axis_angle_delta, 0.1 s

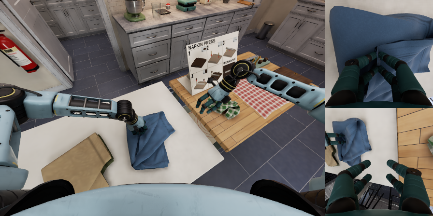R 437 -204 181, -15 40 -90, 30 -85 -43, 34, tips 18 -25 131, 19 25 131, -19 25 131, -19 -25 131. L 390 120 36, 6 -16 -98, 34 -92 17, 0, tips 19 5 132, 19 -11 132, -19 -6 132, -19 3 132. Base. Head 0 54. Camera 126 -1 621, 58 0 -81, 0 -100 0

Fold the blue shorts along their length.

right rotation: 0.55 0.83 0.03 0.1; gripper: 3.4; thumb: 0.0 0.0 0.0; index: 0.0 0.0 0.0; middle: 0.0 -0.1 0.0; ring: 0.0 0.0 0.0
left position: -0.3 -0.2 1.5; rotation: 0.37 -0.16 -0.91 2.7; thumb: 0.0 -2.9 -1.9; index: 0.0 4.0 -2.9; middle: 0.0 3.7 -2.9; ring: 0.0 -3.8 -3.1
base: 0.0 0.0 0.0
head: -0.1 0.0
